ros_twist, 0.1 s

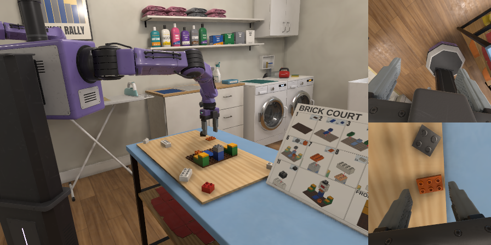R 536 -499 59, 0 0 -100, 74 -67 0, 61. L 478 292 387, 0 0 -100, 0 -100 0, 94. Camera -641 -679 444, 93 25 -27, 24 -97 -6

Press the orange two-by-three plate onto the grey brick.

right_twist: {linear: {x: 0.003, y: -0.007, z: -0.056}, angular: {x: 0.00, y: 0.00, z: 0.00}}
right_gripper: {position: 0.061}
left_twist: {linear: {x: 0.000, y: 0.000, z: 0.000}, angular: {x: 0.00, y: 0.00, z: 0.00}}
left_gripper: {position: 0.094}
